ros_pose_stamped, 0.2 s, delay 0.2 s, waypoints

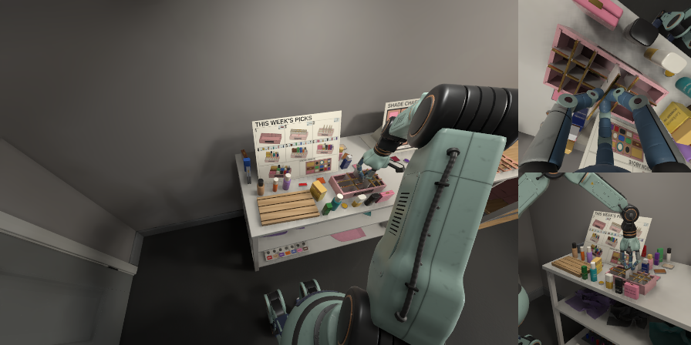R 404 -385 89, 2 -3 -100, 3 100 -3, 1, tips 0 -10 147, 7 4 146, -6 4 146. Base. Camera 48 191 693, 62 -16 -77, -25 -97 0
pose: {position: {x: 0.4036, y: -0.3853, z: 0.0891}, orientation: {x: 0.013, y: 1.000, z: -0.016, w: 0.008}}
gripper: {position: 0.0006}
thumb: {thumb_x: 0.0000, thumb_y: -0.0100, thumb_z: 0.1467}
index: {index_x: 0.0066, index_y: 0.0042, index_z: 0.1463}
middle: {middle_x: -0.0057, middle_y: 0.0042, middle_z: 0.1462}
base: {forward: 0.0000, left: 0.0000, turn_left: 0.000}

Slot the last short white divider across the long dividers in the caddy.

pose: {position: {x: 0.4015, y: -0.3843, z: 0.0689}, orientation: {x: 0.012, y: 1.000, z: -0.016, w: 0.011}}
gripper: {position: 0.0000}
thumb: {thumb_x: 0.0010, thumb_y: 0.0000, thumb_z: 0.1417}
index: {index_x: -0.0005, index_y: -0.0019, index_z: 0.1420}
middle: {middle_x: 0.0040, middle_y: -0.0045, middle_z: 0.1392}
base: {forward: -0.0002, left: -0.0003, turn_left: 0.000}
